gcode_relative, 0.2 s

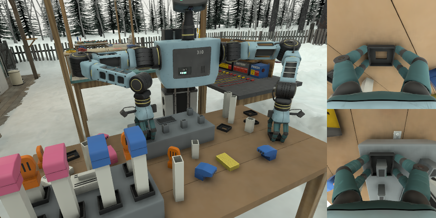R 329 -280 95, -1 0 -100, -98 -19 1, 51, tips 19 -33 130, 19 34 131, -19 34 131, -19 -33 131. L 384 314 15, 0 0 -100, 89 -45 0, 54, tips 19 35 131, 19 -36 131, -19 -36 131, -19 35 131. Base. Camera 1020 -345 505, -90 19 -40, 22 97 -4

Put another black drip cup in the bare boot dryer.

T1 G91 G1 X0.5 Y0.1 Z0.8 A0.0 B0.0 C0.0 S63.9
T1 M100 (thumb) 0.0 -5.0 0.5
T1 M100 (index) 0.0 3.9 0.0
T1 M100 (middle) 0.0 3.9 0.0
T1 M100 (ring) 0.0 -5.0 0.0
T2 G91 G1 X-1.1 Y-4.1 Z15.7 A0.0 B0.1 C-0.8 S36.8
T2 M100 (thumb) 0.0 -13.2 -4.1
T2 M100 (index) 0.0 20.0 -7.9
T2 M100 (middle) 0.0 20.3 -7.9
T2 M100 (ring) 0.0 -19.6 -7.6
